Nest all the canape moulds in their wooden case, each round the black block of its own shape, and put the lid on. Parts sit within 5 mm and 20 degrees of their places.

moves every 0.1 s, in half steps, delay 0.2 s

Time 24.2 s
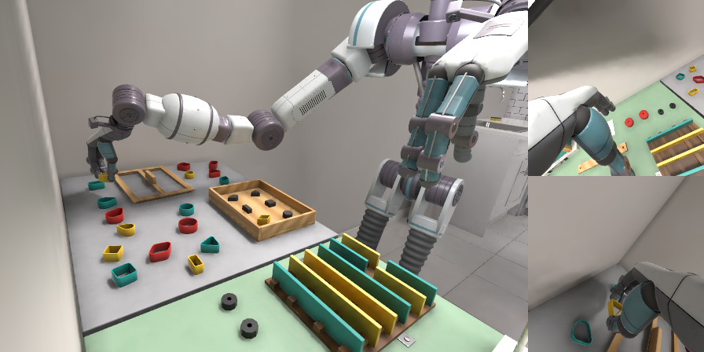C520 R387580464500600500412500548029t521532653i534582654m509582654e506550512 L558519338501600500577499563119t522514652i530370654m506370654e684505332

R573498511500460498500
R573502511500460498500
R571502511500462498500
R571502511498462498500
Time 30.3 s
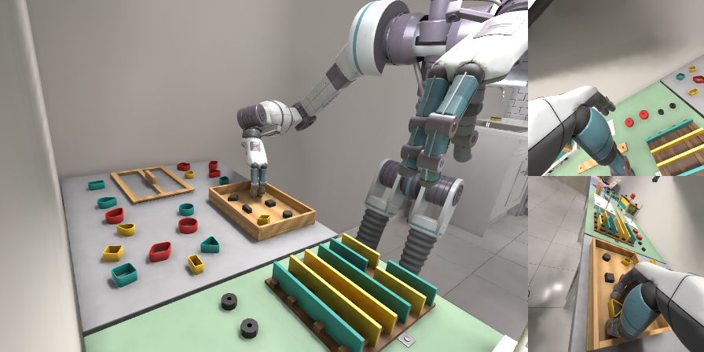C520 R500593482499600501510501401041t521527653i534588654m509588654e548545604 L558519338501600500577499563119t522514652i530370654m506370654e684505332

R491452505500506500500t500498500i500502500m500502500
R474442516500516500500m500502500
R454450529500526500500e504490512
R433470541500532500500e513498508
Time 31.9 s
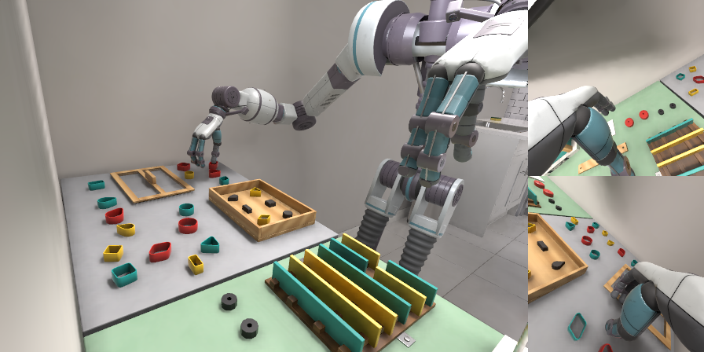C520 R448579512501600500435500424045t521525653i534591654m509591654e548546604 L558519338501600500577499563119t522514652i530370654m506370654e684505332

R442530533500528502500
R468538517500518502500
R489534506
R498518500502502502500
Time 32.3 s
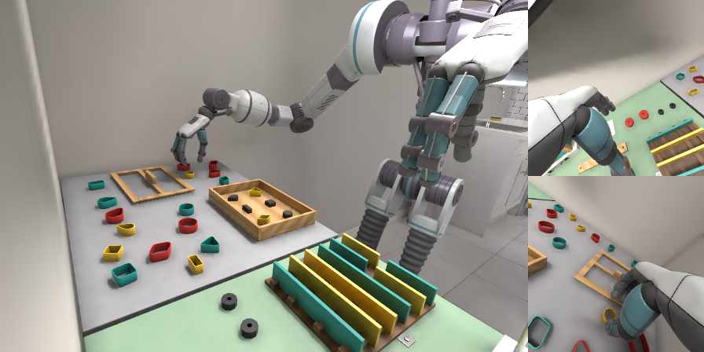C520 R434584520501600499420500440045t521525653i534591654m509591654e547549600 L558519338501600500577499563119t522514652i530370654m506370654e684505332

hold
hold
hold
R502516498
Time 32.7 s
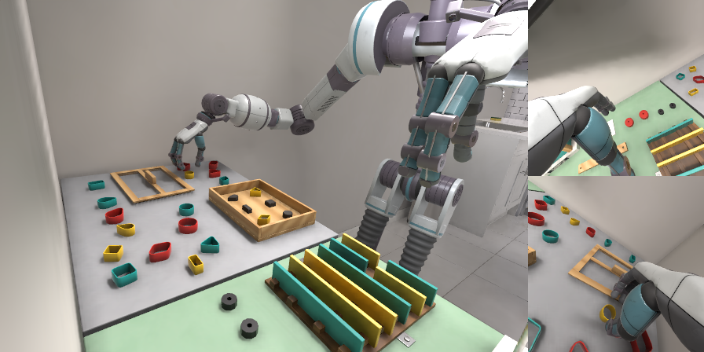C520 R434587520500600500419500442045t521525653i534591654m509591654e547549599 L558519338501600500577499563119t522514652i530370654m506370654e684505332

R504530497t500502500i500499500m500498500
R502536498t500505500i500495500m500495500
R500532500t500505500
R500522500t500505500i500495500m500495500
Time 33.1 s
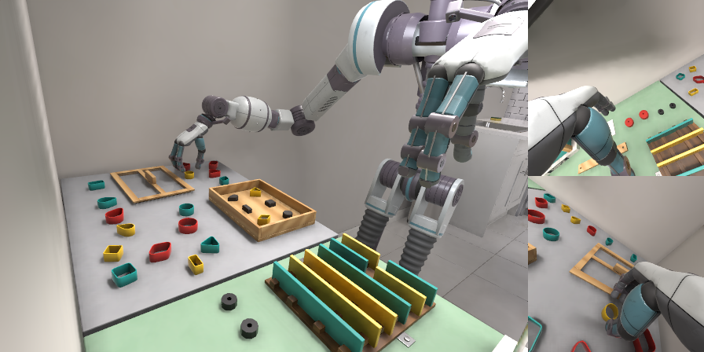C520 R434591520500600500419500442044t521526653i534590654m509590654e548551598 L558519338501600500577499563119t522514652i530370654m506370654e684506332

R500512500t500504500i500495500m500495500
Rt500504500i500495500
R502502500t500499500i499500500m499500500
Rt500503499i499500499m500499499
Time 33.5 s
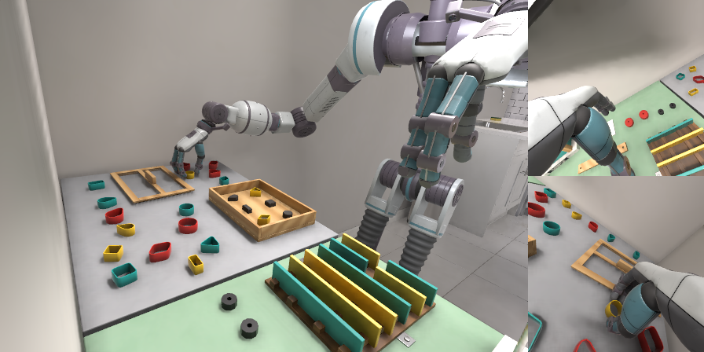C520 R434595520500600500419500441033t521531653i534585654m509584654e549552598 L558519338501600500577499563119t522514652i530370654m506370654e684505332

Rt501507498i499499499m500498498
Rt501509498i500497499m500496499
Rt500507499
R500496500i500496500
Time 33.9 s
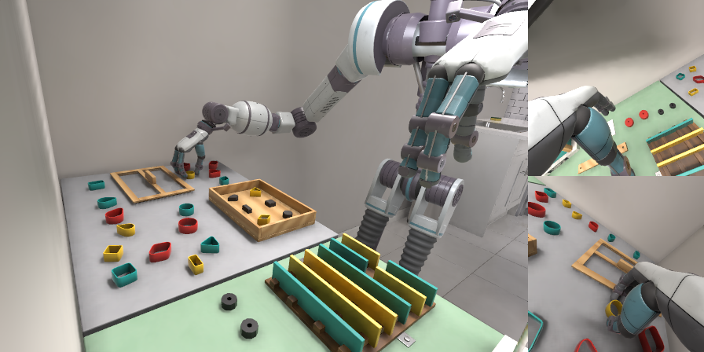C520 R434596520500600500419500442030t522533653i533584654m509584654e549552598 L558519338501600500577499563119t522514652i530370654m506370654e684505332

R500474500500502500500t500507499m500496499
R502450498i499496500m500495499e494496503
R518432483500508500500t500508498i499495499
R540430468500516500500
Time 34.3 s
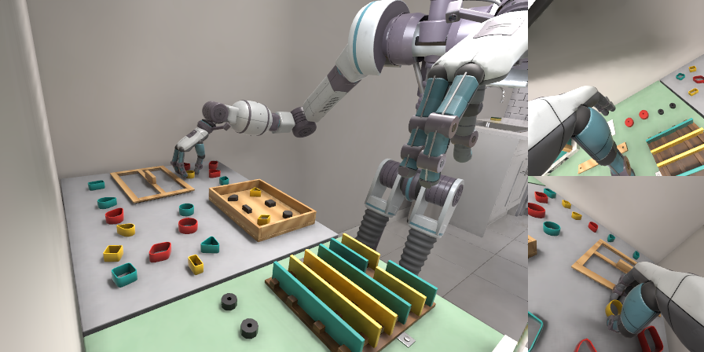C520 R434594520500600500419500442030t522533653i534583654m509583654e549551598 L558519338501600500577499563119t522514652i530370654m506370654e684506332

R561444450500520502500
R579470435500520500500
R586490430500520498500
R584498428500520500500
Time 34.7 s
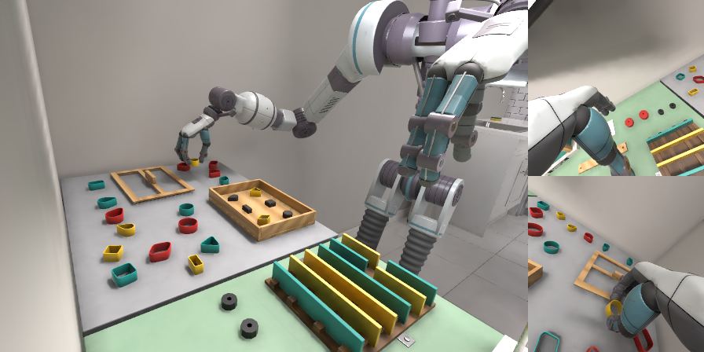C520 R444579512499600500412499452029t521533653i533582654m509583655e553555595 L558519338501600500577499563119t522514652i530370654m506370654e684506332

R584502428500520500500
R584500428500520500500
R584498428502520498500
R586500430502520498500
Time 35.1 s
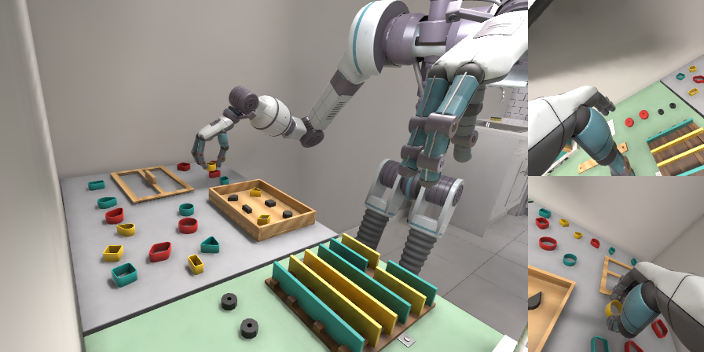C520 R460579499499600499407499464029t521533653i533582654m509583655e558562589 L558519338501600500577499563119t522514652i530370654m506370654e684506332

R584500430500520498500
R584500428500520500500
R584500428500520500500
R586502428500520498500
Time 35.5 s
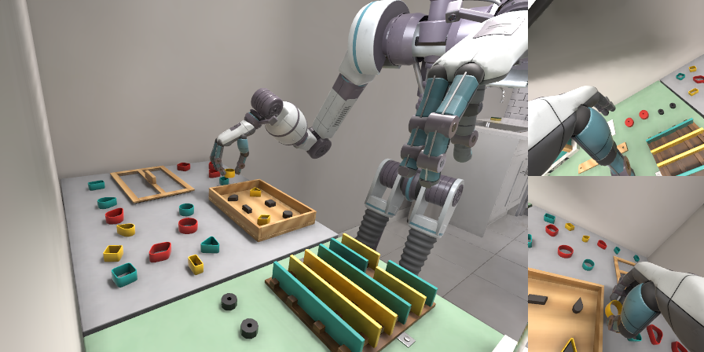C520 R481579482499600500402499481029t521533653i533582654m509583655e567574572 L558519338501600500577499563119t522514652i530370654m506370654e684506332

R586502428500520498500
R584500430502518498500
R584500430502518498500e532524418
R584502430500520498500e534522418
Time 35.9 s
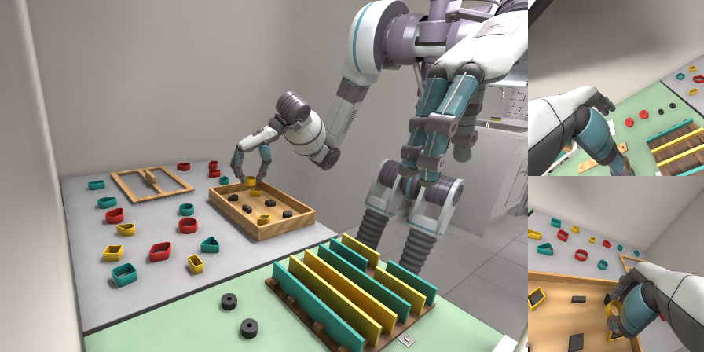C520 R500579467499600499400499496029t521533653i533582654m509583655e575582555 L558519338501600500577499563119t522514652i530370654m506370654e684506332

R580504431500520500500e538518419
R577508436502518498500e541516425
R559510448500514498500e534508442
R539516466500510498500
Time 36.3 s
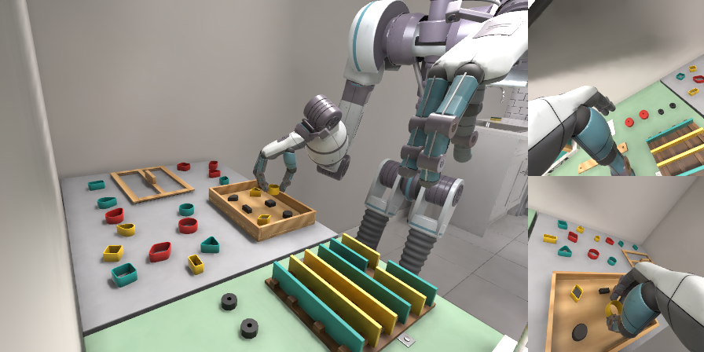C520 R516579454499600500400499509029t521533653i533582654m509583655e581585542 L558519338501600500577499563119t522514652i530370654m506370654e684506332

R518516485
R503510495
R500506500
R500504500
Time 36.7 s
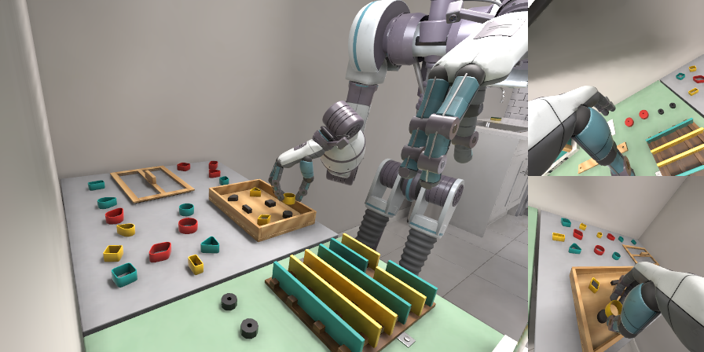C520 R525582446499600500401499517029t521533653i533582654m509583655e587586534 L558519338501600500577499563119t522514652i530370654m506370654e684505332

R500502500
hold
hold
hold
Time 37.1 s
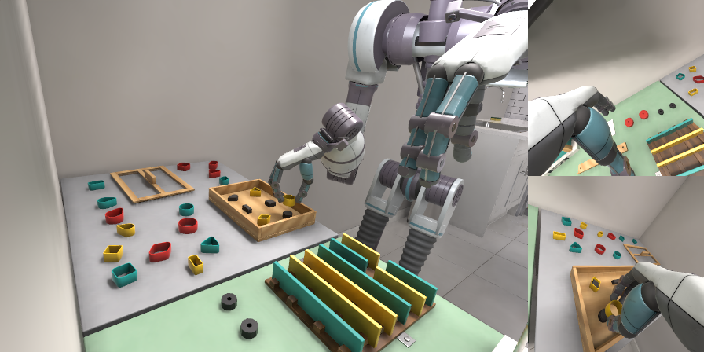C520 R525583446500600500401500516029t521533653i533582654m509583655e588586535 L558519338501600500577499563119t522514652i530370654m506370654e684505332

R500510498502500502500
R501518494505500503500
R503524491
R503522493503500504500
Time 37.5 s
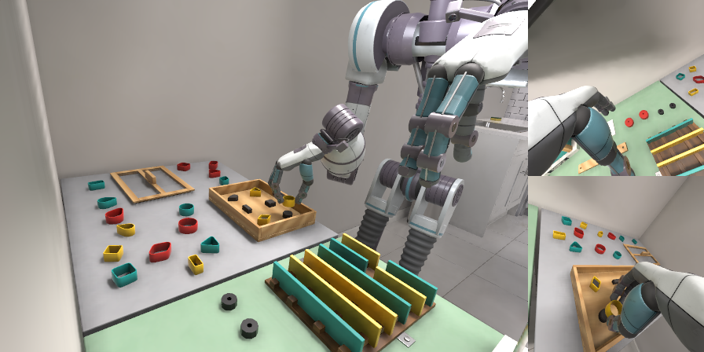C520 R525585446499600501401498516029t521533653i533582654m509583655e588586535 L558519338501600500577499563119t522514652i530370654m506370654e684505332

R501516496
R500510498
R500512500
R500514502
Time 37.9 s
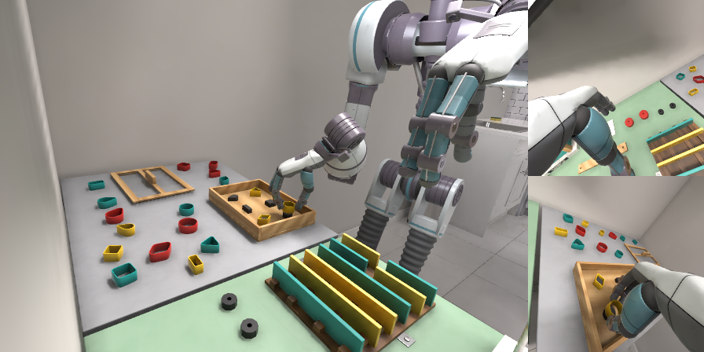C520 R525588445497600503401497516029t521533653i533582654m509583655e589586536 L558519338501600500577499563119t522514652i530370654m506370654e684505332

R500518500
R500518500
R500514500
R500508500
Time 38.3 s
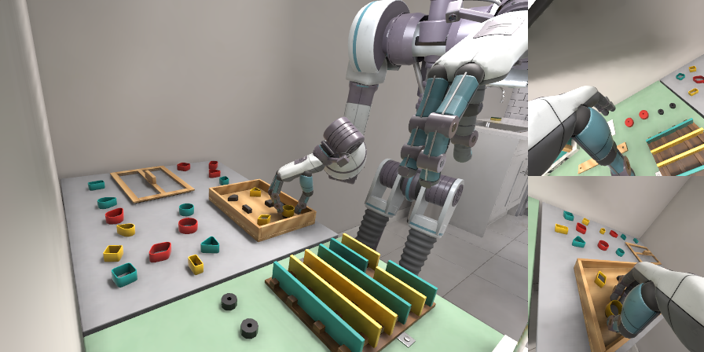C520 R526592445497600503401497516029t521533653i533582654m509583655e590586537 L558519338501600500577499563119t522514652i530370654m506370654e684505332

R500506500
hold
hold
hold
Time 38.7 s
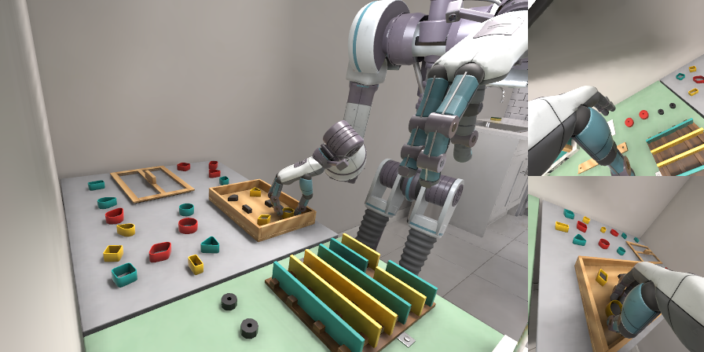C520 R526593445497600503401497516029t521533653i533582654m509583655e591586538 L558519338501600500577499563119t522514652i530370654m506370654e684505332

Rt500504499i500498499m500497499
Rt500499500i500499500m500499500
Ri500501500m500501500
Ri500501500
Rt500499500i500502500m500502500
hold
Rt500495500i500505500m500506500
Ri500505500
hold
Rm500501499
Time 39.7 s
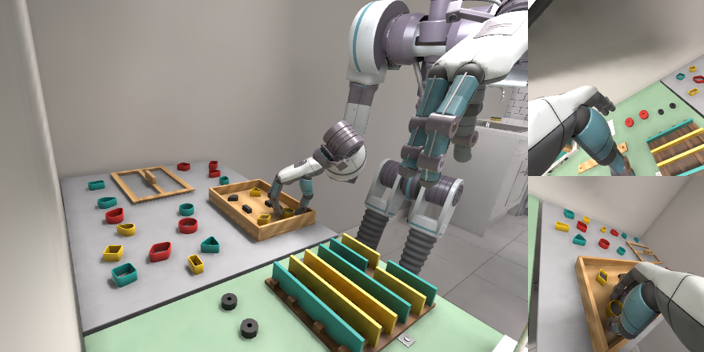C520 R526593445497600503401497516038t521529653i534587654m509588655e591586538 L558519338501600500577499563119t522514652i530370654m506370654e684505332

R500488500e489500496
R500470500m500499500e484502486
R489452494t500499500i500501500m500501500e473502470
R467440481500496498500e456500450
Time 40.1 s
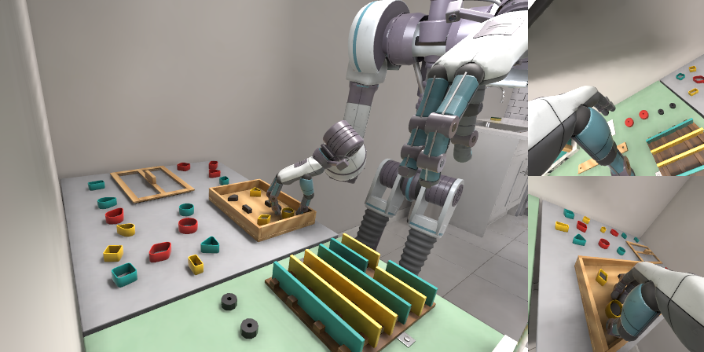C520 R526591445497600502401497516043t521527653i534589655m509590654e589586537 L558519338501600500577499563119t522514652i530370654m506370654e684506332

R440448467500494498500m500501500e438498439
R416470456502494498500e432496438
R405490450502492500500e431492444
R400494444498492500500e431488448
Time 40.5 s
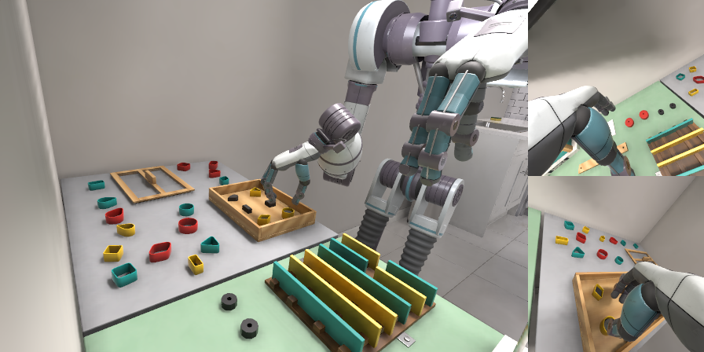C520 R519581441497600502401497514044t521526653i534590655m509591654e581586529 L559519338500600500577500563119t522514652i530370654m506370654e684505332

R401500446498492500500e434486453
R401500446498492500500e434484455
R399500447498492502500e437480457
R399500449498492502500e439478459
